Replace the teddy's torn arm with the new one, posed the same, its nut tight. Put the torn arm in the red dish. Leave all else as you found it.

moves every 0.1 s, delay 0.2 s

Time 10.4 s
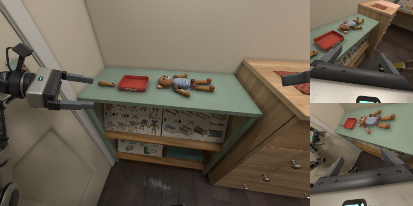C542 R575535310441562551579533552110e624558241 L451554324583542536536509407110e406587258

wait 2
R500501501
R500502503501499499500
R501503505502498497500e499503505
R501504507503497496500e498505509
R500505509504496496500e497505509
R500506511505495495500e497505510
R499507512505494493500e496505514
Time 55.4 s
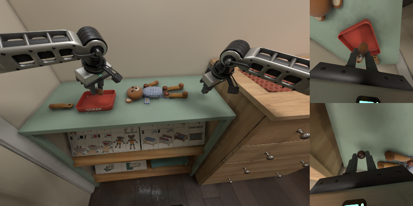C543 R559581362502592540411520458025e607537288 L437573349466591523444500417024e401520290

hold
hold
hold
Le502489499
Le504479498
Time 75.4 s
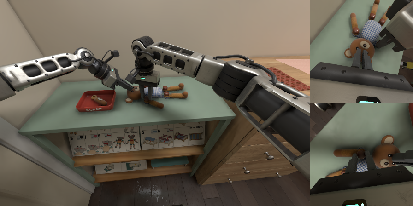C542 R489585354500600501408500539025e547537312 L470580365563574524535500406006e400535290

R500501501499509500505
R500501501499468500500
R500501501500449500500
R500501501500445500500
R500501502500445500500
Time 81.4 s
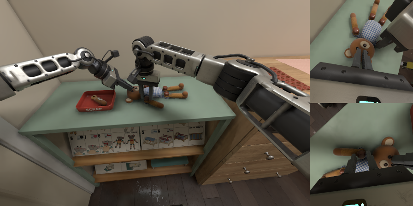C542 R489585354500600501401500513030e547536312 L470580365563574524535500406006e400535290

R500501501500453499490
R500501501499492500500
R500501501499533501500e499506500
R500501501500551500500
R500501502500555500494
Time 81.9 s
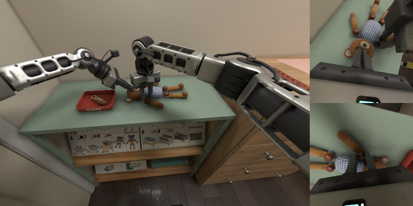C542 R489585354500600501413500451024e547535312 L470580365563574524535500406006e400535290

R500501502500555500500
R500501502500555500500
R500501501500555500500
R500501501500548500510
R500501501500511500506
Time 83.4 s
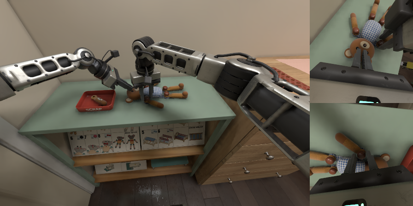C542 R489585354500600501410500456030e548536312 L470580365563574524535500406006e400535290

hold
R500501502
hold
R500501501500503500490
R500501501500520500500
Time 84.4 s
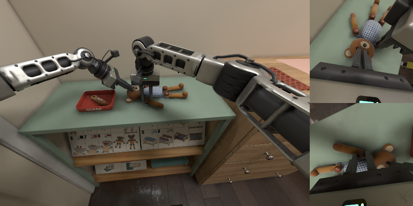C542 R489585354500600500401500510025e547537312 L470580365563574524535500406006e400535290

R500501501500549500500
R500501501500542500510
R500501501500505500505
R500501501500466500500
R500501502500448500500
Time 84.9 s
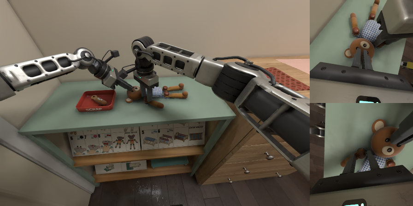C542 R489585354500600500438500578035e547538312 L470580365563574524535500406006e400535290

R500501502500445500500
R500502502500445500500
R500502502499445500500
R500501502499445499500
R499501501500453499491
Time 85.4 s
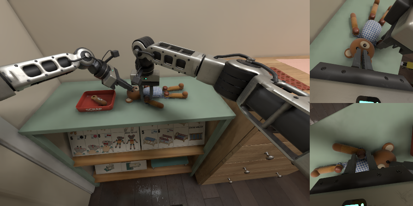C542 R489586354500600501400500503030e547536312 L470580365563574524535500406006e400535290

R499501501500491500500
R500501501500533500500
R500501501500552500500e500506499
R500501501500555501494
R500501501500555501500
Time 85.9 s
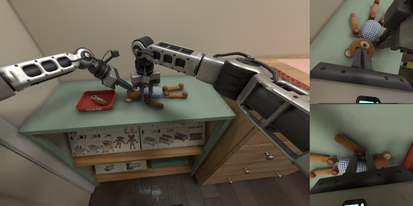C542 R489586354500600501402500478025e547535312 L470580365563574524535500406006e400535290

R500501501500554500500
R499501501500554500500
R499501501500547501510
R499501501500509501505
R500501502499468500500
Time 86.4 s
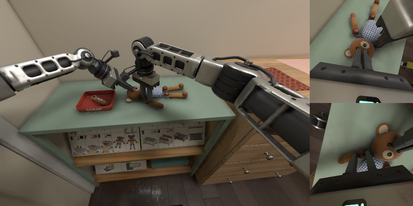C542 R489586354501600501430500572025e547538312 L470580365563574524535500406006e400535290

R500501502499449500500
R499501501500445500500
R500501501500445500500
R501501501500445499500
R500501501500445499500
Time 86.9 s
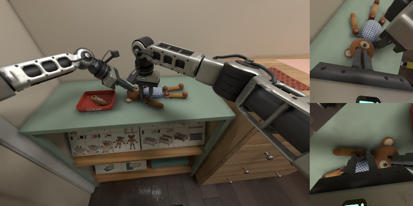C542 R488586354500600501403500524030e547537312 L470580365563574524535500406006e400535290

R500502501500453500490
R500501502500491500500
R500501502499532500500
R500501502499552500500e498506499
R500501501500555500494
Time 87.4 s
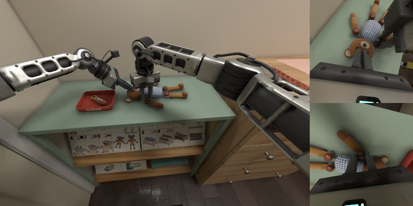C542 R489586354500600501409501458025e547535312 L470580365563574524535500406006e400535290

R500501501500555500500
R500501501500555501500
R499501501500555501500
R499501502500547500510
R499501502500508500505
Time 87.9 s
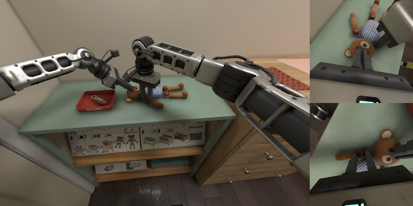C542 R489585354500600500418500557025e547537312 L470580365563574524535500406006e400535290

R499501501500467500500
R500501501500449500500
R500501501500446500500
R501502501500445500500
R500502501500445500500
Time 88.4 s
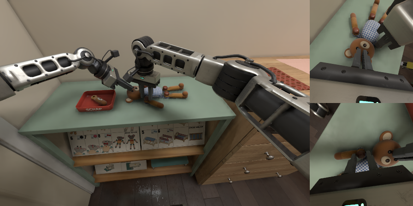C542 R489585354500600501406500534030e547537312 L470580365563574524535500406006e400535290

R500501502499445499500
R500501502500452499490
R500501501500489500500
R500501501500528500500
R500501501499545500500
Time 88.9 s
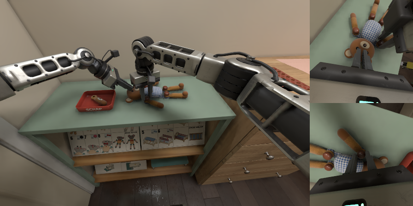C542 R489586354500600501416500446025e547535312 L470580365563574524535500406006e400535290

R500501501500549500494e499507499 L500513500
R500501501500549500500
R500501501500548501500
R499501501500548501500
R499501501500545501500
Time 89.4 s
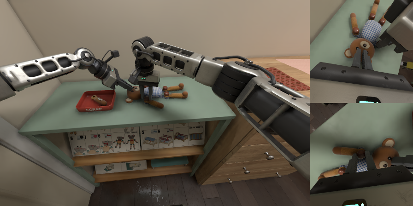C542 R489586354500600501404500528025e547537312 L470580365563574524535500406006e400535290

R499501501500528501500
R499501501500510500500
hold
hold
R499501501499479501510
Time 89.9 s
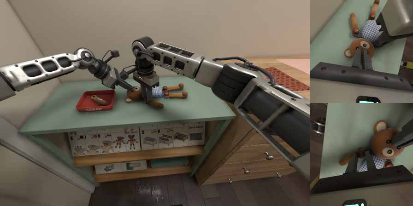C542 R489586354501600501431500573025e547538312 L470580365563574524535500406006e400535290

R499501501499458500505
R499501501500451500500
R500501501500451500500
R501501502500452500500
R500501502499452499500
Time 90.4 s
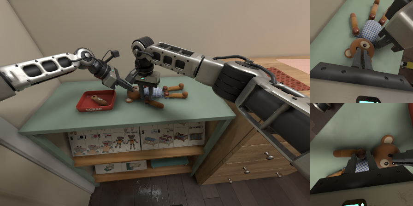C542 R489586354500600501403500522030e547537312 L470580365563574524535500406006e400535290

R500501501499452499500
R500501501500458500491
R500501502500495500500
R500501501500534500500
R500501501500552500500
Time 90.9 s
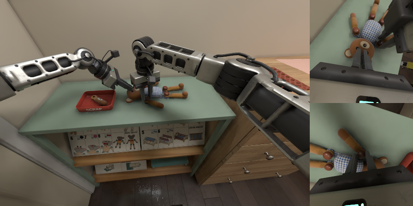C542 R489586354500600501416500446025e547536312 L470580365563574524535500406006e400535290

R500501501500555500494
R500501501500555500500
R499501501500555501500e499506500
R499501501500555501500
R499501501500547501510
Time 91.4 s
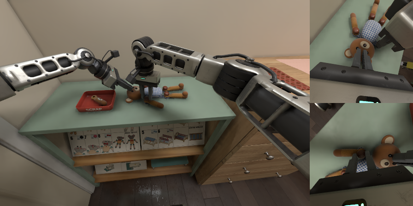C542 R489586354501600501408500539025e547536312 L470580365563574524535500406006e400535290

R499501501500508501505
R500502502500467500500
R501502502500449500500
R500501501500445500500
R500501501500445499500
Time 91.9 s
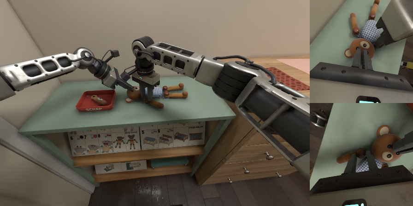C542 R489586354500600501415499553030e547537312 L470580365563574524535500406006e400535290

R500501502500445499500
R500501501499445500500
R500501501499453500490
R500501502500492500500
R500501502500533500500
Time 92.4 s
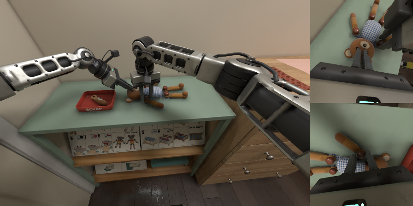C542 R489585354500600500411500454030e547536312 L470580365563574524535500406006e400535290

R500501502500551500500
R500501501500555500494e498506500
R500501501500555500500
R499501501500555500500
R499501501500555500500
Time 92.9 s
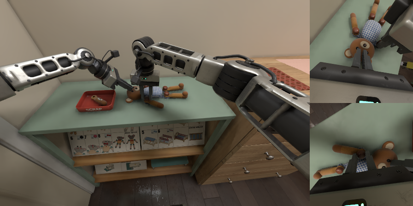C542 R489586354500600501402500519025e547537312 L470580365563574524535500406006e400535290

R499501501500547501510
R499501502500508501505
R499501502500467500500
R500502501500449499500
R500501501499445500500
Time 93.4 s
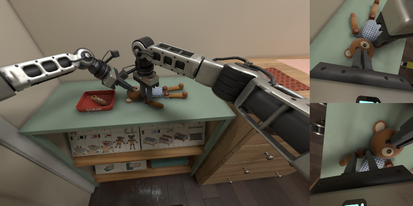C542 R489586354500600501427499568030e547538312 L470580365563574524535500406006e400535290

R501501501499445500500
R501501501500445500500
R500502501500445499500
R500502501500453499490
R499501502500492500500
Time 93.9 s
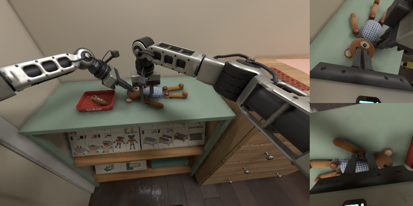C542 R489586354500600501404500472030e547536312 L470580365563574524535500406006e400535290

R500500502500533500500
R500500502500551500500
R500500501500555501494e499504501
R500500501500555501500
R499500501500555501500
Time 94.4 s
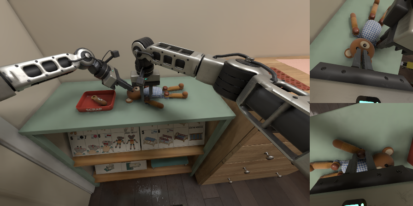C542 R489586354500600501400500498025e547536312 L470580365563574524535500406006e400535290

R499500501500555500500
R499500501500547500510
R499501501500511501505
R499501502500472501500
R501501502499455500500
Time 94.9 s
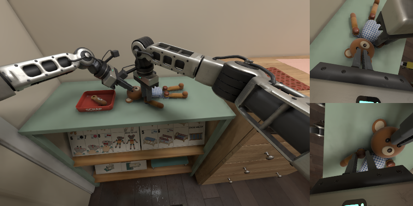C542 R489586354501600501436500577026e547537312 L470580365563574524535500406006e400535290

R501501501499452499500
R500502501500451499500
R499502501500451500500
R500501501500451500500
R500501501500455500500
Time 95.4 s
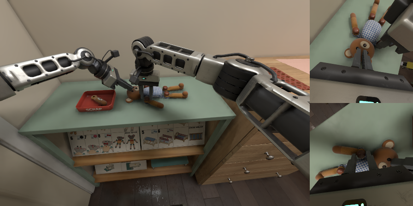C542 R489586354500600501400500504030e547536312 L470580365563574524535500406006e400535290

R500501501500472500500
hold
hold
hold
R500501502499521500485e498506499
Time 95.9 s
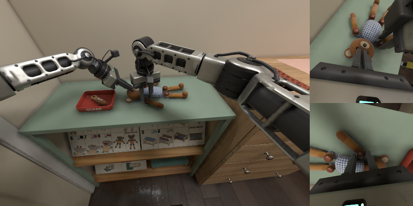C542 R489586354500600501412500453030e547535312 L470580365563574524535500406006e400535290

R500501502499541500500
R500502501500548500500
R500502501500549500500
R499502501500549500500
R499502501500549500500
